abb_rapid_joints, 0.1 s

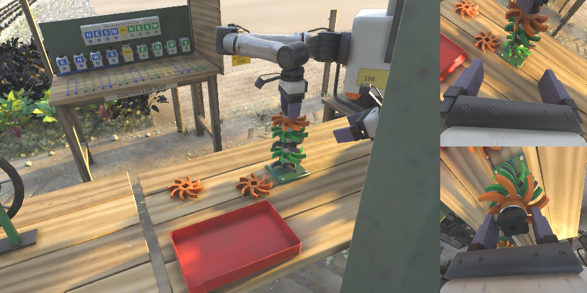R joints 107 64 -99 133 -80 90 121, 376 -270 1052, 0 0 -100, -80 -60 0, 57. L joints 89 27 -94 107 123 -33 139, 443 -85 1050, -17 -85 -50, -98 20 0, 94. Torso joints 310. Base. Camera 1286 -17 1491, -74 -43 -52, -46 88 -7
T_ROB_R: MoveAbsJ [107.2,64.5,-98.9,132.6,-80.2,89.8,120.7], vmax, fine, tool0;
T_ROB_R: g_MoveTo 56.9;
T_ROB_L: MoveAbsJ [88.8,27.1,-93.6,107.3,122.5,-33.0,138.8], vmax, fine, tool0;
T_ROB_L: g_MoveTo 94.0;
Set_torso [310.3];
Set_base [0.0,0.0,0.0];

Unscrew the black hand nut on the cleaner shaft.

T_ROB_R: MoveAbsJ [108.3,64.4,-100.4,132.7,-80.2,89.2,149.7], vmax, fine, tool0;
T_ROB_L: MoveAbsJ [88.7,27.1,-93.7,107.3,122.5,-32.9,138.7], vmax, fine, tool0;
Set_torso [311.4];
Set_base [0.1,0.1,0.0];
